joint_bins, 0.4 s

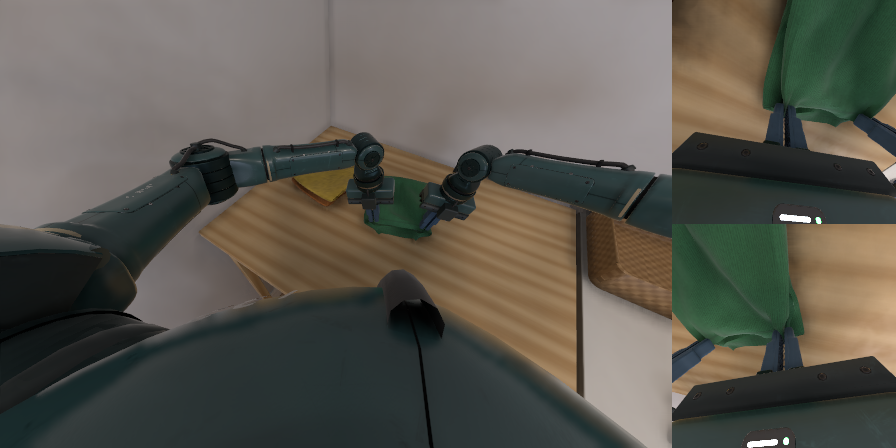R joints 84 31 -104 81 95 -64 46, 515 -126 797, -1 18 -98, 3 -98 -18, 4. L joints 69 17 -83 76 77 -75 60, 509 13 795, 1 -21 -98, 4 -98 21, 4. Torso joints 357. Base. Head 14 53. Camera 101 18 1277, 59 15 -79, 25 -97 0

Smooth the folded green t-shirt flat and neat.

126 123 130 115 131 126 120 14 128 125 130 117 131 128 119 14 128 128 128 128 128 128
